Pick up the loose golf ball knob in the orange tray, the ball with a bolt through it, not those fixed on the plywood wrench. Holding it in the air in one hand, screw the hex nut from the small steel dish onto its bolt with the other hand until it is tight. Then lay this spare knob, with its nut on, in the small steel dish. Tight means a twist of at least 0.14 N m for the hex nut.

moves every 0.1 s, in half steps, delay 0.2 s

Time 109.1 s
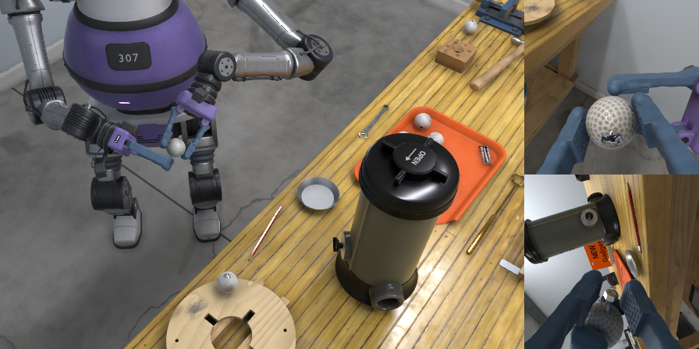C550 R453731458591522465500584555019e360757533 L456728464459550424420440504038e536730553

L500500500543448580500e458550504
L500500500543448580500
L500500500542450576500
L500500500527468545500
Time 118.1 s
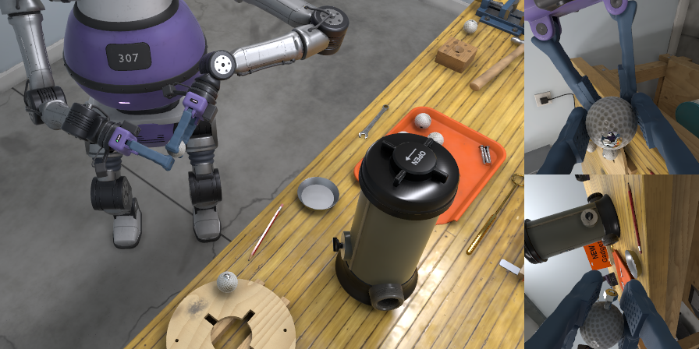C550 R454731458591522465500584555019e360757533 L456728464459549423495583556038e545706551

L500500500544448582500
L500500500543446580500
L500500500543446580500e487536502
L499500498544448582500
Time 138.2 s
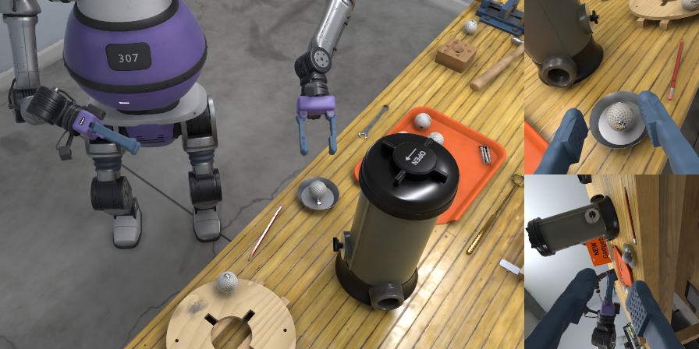C550 R434726466591522465500584555030e347762538 L538734473506545411400500494049e559694597

L500498500
hold
hold
hold
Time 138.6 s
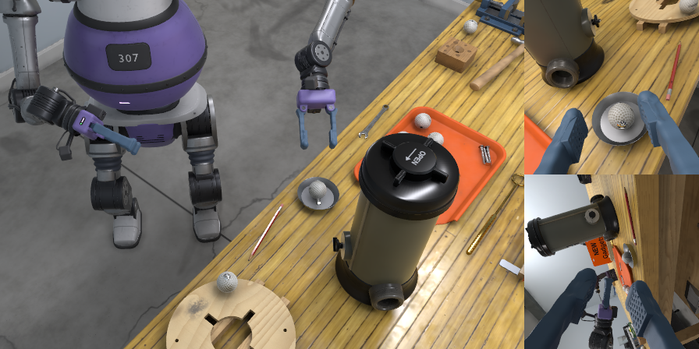C550 R434726466591523465500584555030e347762538 L538732475505545411400500494049e559691599

L500500500
hold
hold
hold
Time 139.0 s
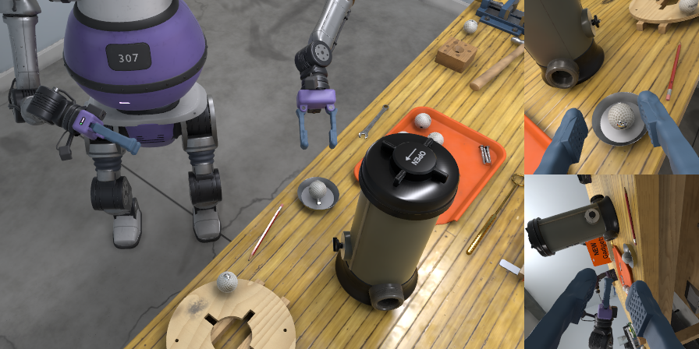C550 R434726466591523465500584555030e347762538 L538732475505545411400500494049e559691599

hold
hold
hold
hold
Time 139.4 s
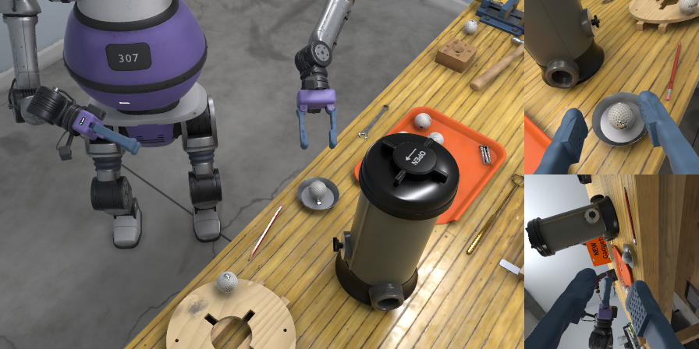C550 R434726466591523465500584555030e347762538 L538732475505545411400500494049e559691599

done
